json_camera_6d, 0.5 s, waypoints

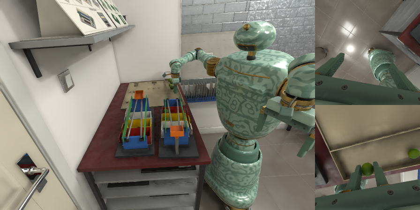R 143 -113 1205, 6 86 50, -2 -50 86, 29. L 373 105 456, 5 87 50, -43 -43 79, 110. Base. Camera 592, -6 -86 -50
{"right": {"position": [0.143, -0.113, 1.205], "rotation": [-0.998, 0.060, 0.012, -0.020, -0.503, 0.864], "gripper": 0.029}, "left": {"position": [0.373, 0.105, 0.456], "rotation": [-0.901, 0.257, -0.350, -0.431, -0.429, 0.794], "gripper": 0.110}, "base": [0.000, 0.000, 0.000]}

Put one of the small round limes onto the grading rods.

{"right": {"position": [0.129, -0.112, 1.071], "rotation": [-0.998, 0.060, 0.012, -0.019, -0.497, 0.868], "gripper": 0.026}, "left": {"position": [0.372, 0.105, 0.456], "rotation": [-0.900, 0.265, -0.347, -0.432, -0.428, 0.794], "gripper": 0.110}, "base": [0.000, 0.000, -0.001]}
